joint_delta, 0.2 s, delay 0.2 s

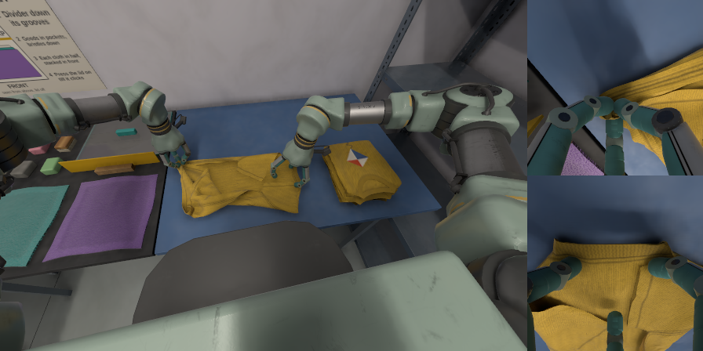R joints 85 45 -102 112 -117 79 76, 452 -172 20, 1 19 -98, -85 52 10, 73, tips 0 -45 146, 38 23 146, -38 22 147. L joints 93 28 -112 78 -107 83 -68, 577 187 26, 0 0 -100, -3 -100 0, 2, tips 0 7 147, 9 -5 148, -9 -6 146. Torso joints 326. Base. Head -12 54. Camera 96 -14 550, 57 -12 -82, -20 -98 0

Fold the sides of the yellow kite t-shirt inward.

R496515498497502494484505t500498500i507498501m500500500 L500499500498500500499532t500474481i466519470m531519472 B500500500 E499500
